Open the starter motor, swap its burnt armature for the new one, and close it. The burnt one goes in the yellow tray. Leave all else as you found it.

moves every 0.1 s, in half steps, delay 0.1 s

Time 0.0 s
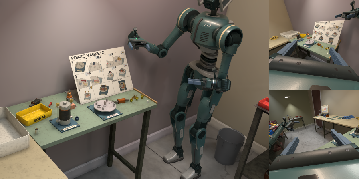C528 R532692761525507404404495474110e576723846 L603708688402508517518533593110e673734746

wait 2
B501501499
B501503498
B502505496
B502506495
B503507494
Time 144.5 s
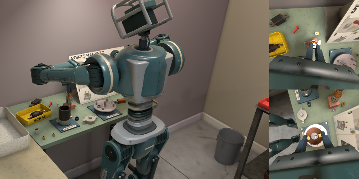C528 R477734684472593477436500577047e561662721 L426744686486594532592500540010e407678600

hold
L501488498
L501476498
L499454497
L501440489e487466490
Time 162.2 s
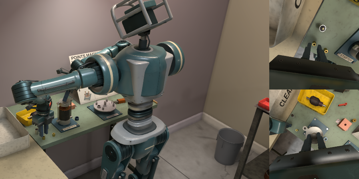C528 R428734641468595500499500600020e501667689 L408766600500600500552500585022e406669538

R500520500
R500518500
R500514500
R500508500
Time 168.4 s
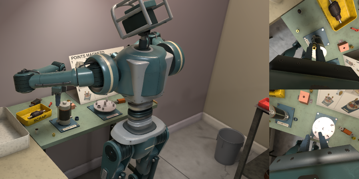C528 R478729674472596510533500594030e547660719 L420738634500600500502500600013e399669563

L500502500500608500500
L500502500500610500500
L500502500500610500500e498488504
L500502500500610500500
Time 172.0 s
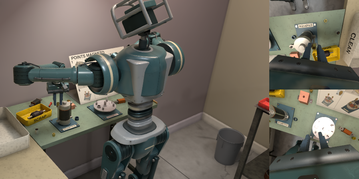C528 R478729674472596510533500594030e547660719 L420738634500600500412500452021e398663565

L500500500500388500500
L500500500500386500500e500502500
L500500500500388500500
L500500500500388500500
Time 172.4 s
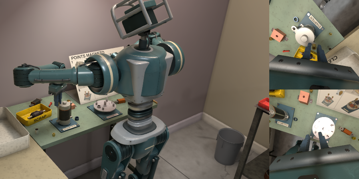C528 R478729674472596510533500594030e547660719 L420738634500600500477500403021e398664565

L500500500500386500500
L500500500500386500500
L500500500500388500500e500498500
L500500500500388500500
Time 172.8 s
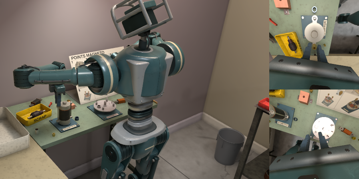C528 R478729674472596510533500594030e547660719 L420738634500600499557499418021e398666564

L500500500500390500500
L500500500500388500500
L500500500500388500500
L500500500500388500500
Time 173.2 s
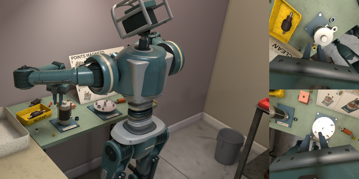C528 R478729674472596510533500594030e547660719 L420738634500600500599500487021e399666564

L500500500500388500500
L500498500500388500500e500500500
L500500500500386500500
L500500500500388500500
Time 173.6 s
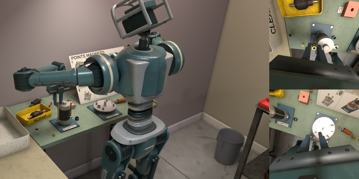C528 R478729674472596510533500594030e547660719 L420738634500600500576500565021e399668563

L500500500500388500500
L500500500500388500500
L500500500500394500500e500500500
L500500500498406499500
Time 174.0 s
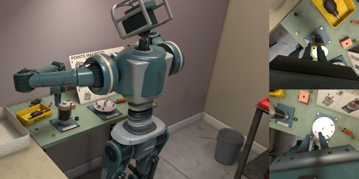C528 R478729674472596510533500594030e547660719 L420738634500600500502500600021e399670563

L500500500498432499500
L500500500500468500500
L500500500
hold
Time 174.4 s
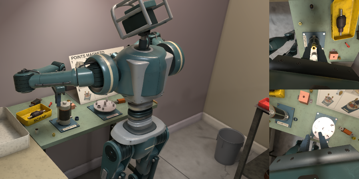C528 R478729674472596510533500594030e547660719 L419738634500600500454500589021e399670563

hold
L500500500500500500480
hold
hold
hold
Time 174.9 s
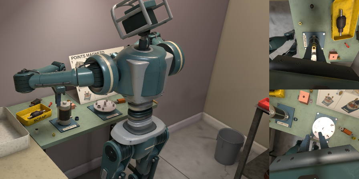C528 R478729674472596510533500594030e547660719 L420738634500600500454500589013e399670563

hold
hold
L500500500500520500500
L500500500500554500500
L500500500500582500500
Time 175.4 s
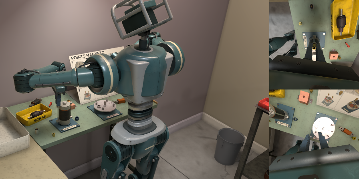C528 R478729674472596510533500594030e547660719 L420738634500600500459500591013e399670563

L500500500500600500500
L500500500500610500500
L500500500500612500500e498490504
L500500500500612500500
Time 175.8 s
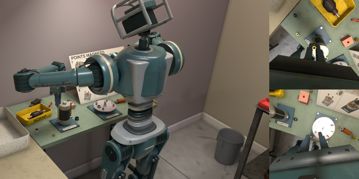C528 R478729674472596510533500594030e547660719 L420738634500600500527500596013e399669563

L500500500500614500500
L500500500500612500500
L500500500500612500500e498490504
L500500500500612500500
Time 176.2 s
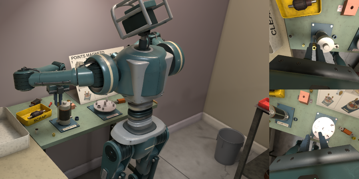C528 R478729674472596510533500594030e547660719 L420738634500600500590500544013e399668564

L500500500500612500500
L500500500500612500500
L500498500500610500500
L500498500500614500500e498486504
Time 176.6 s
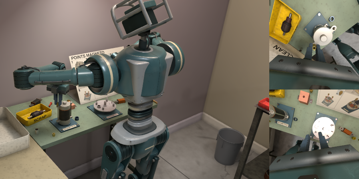C528 R478729674472596510533500594030e547660719 L420738634500600500593500463013e399666564

L498498499500612500500
L498498499500612500500
L498498499500612500500
L498498499500610500500
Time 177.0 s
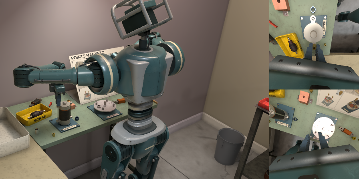C528 R478729674472596510533500594030e547660719 L420738634500600500534500406013e398665565

L497498501500612500500
L497498501500612500500e499492502
L497498501500612500500
L497498501500612500500
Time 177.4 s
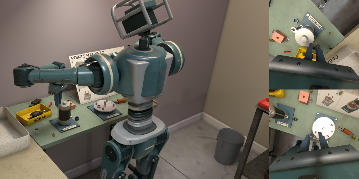C528 R478729674472596510533500594030e547660719 L420738634500600500453500412013e398664565

L497498501500612500500e499492502
L497498501500606500500
L497498501500594500500
L499498502500570500500
